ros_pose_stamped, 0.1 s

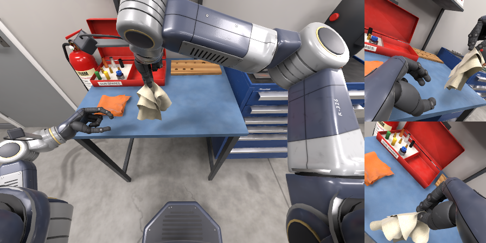R 470 108 1081, 8 2 -100, 96 28 8, 0, tips 14 37 125, 23 47 125, 5 47 124, -10 43 56, -22 42 51. L 401 266 960, 10 -94 -33, -97 -2 -25, 32, tips 15 -23 125, 24 -70 125, 6 -70 125, -10 -40 66, -22 -39 60. Base. Head 0 52. Camera 108 2 1339, 61 0 -79, 0 -100 0
right_pose: {position: {x: 0.4700, y: 0.1082, z: 1.0809}, orientation: {x: 0.600, y: 0.799, z: 0.032, w: 0.026}}
right_gripper: {position: 0.0000}
right_thumb: {thumb_x: 0.0140, thumb_y: 0.0372, thumb_z: 0.1251}
right_index: {index_x: 0.0232, index_y: 0.0472, index_z: 0.1247}
right_middle: {middle_x: 0.0051, middle_y: 0.0475, middle_z: 0.1243}
right_ring: {ring_x: -0.0102, ring_y: 0.0431, ring_z: 0.0561}
right_little: {little_x: -0.0219, little_y: 0.0419, little_z: 0.0509}
left_pose: {position: {x: 0.4007, y: 0.2659, z: 0.9605}, orientation: {x: 0.528, y: -0.622, z: 0.479, w: 0.324}}
left_gripper: {position: 0.0319}
left_thumb: {thumb_x: 0.0148, thumb_y: -0.0231, thumb_z: 0.1247}
left_index: {index_x: 0.0236, index_y: -0.0701, index_z: 0.1253}
left_middle: {middle_x: 0.0061, middle_y: -0.0699, middle_z: 0.1253}
left_ring: {ring_x: -0.0098, ring_y: -0.0404, ring_z: 0.0660}
left_little: {little_x: -0.0216, little_y: -0.0393, little_z: 0.0597}
base: {forward: 0.0000, left: 0.0000, turn_left: 0.000}
head: {pan: -0.001, tilt: 0.907}

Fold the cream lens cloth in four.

right_pose: {position: {x: 0.4702, y: 0.1082, z: 1.0808}, orientation: {x: 0.600, y: 0.799, z: 0.033, w: 0.026}}
right_thumb: {thumb_x: 0.0182, thumb_y: 0.0693, thumb_z: 0.1099}
right_index: {index_x: 0.0188, index_y: 0.0333, index_z: 0.1184}
right_middle: {middle_x: 0.0047, middle_y: 0.0363, middle_z: 0.1174}
right_ring: {ring_x: -0.0107, ring_y: 0.0427, ring_z: 0.0556}
right_little: {little_x: -0.0213, little_y: 0.0411, little_z: 0.0515}
left_pose: {position: {x: 0.4055, y: 0.2531, z: 0.9545}, orientation: {x: 0.551, y: -0.573, z: 0.502, w: 0.339}}
left_gripper: {position: 0.0322}
left_thumb: {thumb_x: 0.0154, thumb_y: -0.0229, thumb_z: 0.1250}
left_index: {index_x: 0.0236, index_y: -0.0703, index_z: 0.1257}
left_middle: {middle_x: 0.0061, middle_y: -0.0701, middle_z: 0.1253}
left_ring: {ring_x: -0.0098, ring_y: -0.0404, ring_z: 0.0661}
left_little: {little_x: -0.0209, little_y: -0.0387, little_z: 0.0593}
